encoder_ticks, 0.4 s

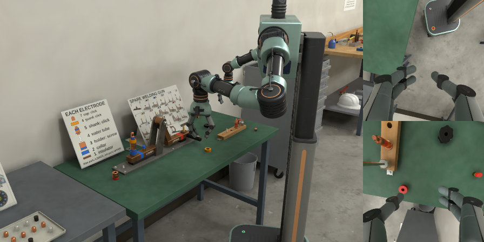R joints -24 65 79 70 -62 4, 306 -608 141, 0 0 -100, 97 -26 0, 70, tips 0 -49 146, 12 38 147, -12 39 147. L joints -12 64 129 64 -96 21, 343 363 315, -1 -2 -100, -97 25 1, 29, tips 0 24 145, 12 -22 146, -12 -22 146. Torso joints 881. Base. Camera 137 1819 940, 18 -92 -36, -98 -19 -1
1777,2786,2948,2843,1341,2091,70,0,-49,146,12,38,147,-12,39,147,1915,2781,3518,2777,953,2282,29,0,24,145,12,-22,146,-12,-22,146,881,0,0,2048

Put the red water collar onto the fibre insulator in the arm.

1697,2754,2872,2878,1450,1997,58,0,-43,145,12,34,147,-12,34,147,1914,2783,3518,2778,956,2282,29,0,24,145,12,-23,146,-12,-22,146,881,0,0,2048
